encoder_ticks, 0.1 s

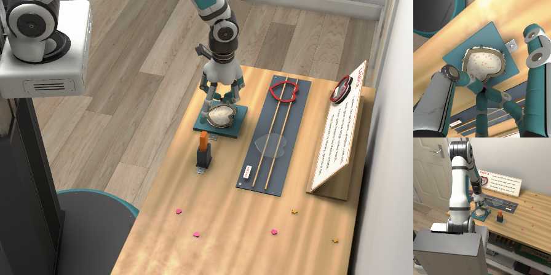R joints -3 36 116 -1 28 20, 522 22 79, 0 -1 -100, 96 -29 0, 8, tips 0 -11 132, 93 -31 143, 7 10 132, -8 10 132, -97 -31 142. Torso joints 744. Base. Camera 409 -1326 1273, 4 71 -70, 100 -6 -1
2016,2455,3373,2042,2363,2278,8,0,-11,132,93,-31,143,7,10,132,-8,10,132,-97,-31,142,744,0,0,2048

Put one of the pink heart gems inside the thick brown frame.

2011,2514,3354,2046,2325,2281,0,0,-9,130,93,-31,143,7,9,131,-6,8,130,-97,-31,142,744,0,0,2048
